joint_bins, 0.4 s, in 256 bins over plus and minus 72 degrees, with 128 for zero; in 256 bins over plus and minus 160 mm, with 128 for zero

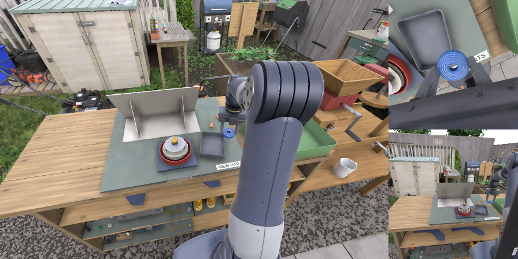R joints 16 32 81 0 67 -1, 509 -129 159, 0 1 -100, -26 -97 -1, 54. Torso joints 531. Base. Camera 21 135 690, 70 -15 -70, -22 -98 0

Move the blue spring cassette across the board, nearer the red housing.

125 127 130 128 127 130 104 128 128 128 128
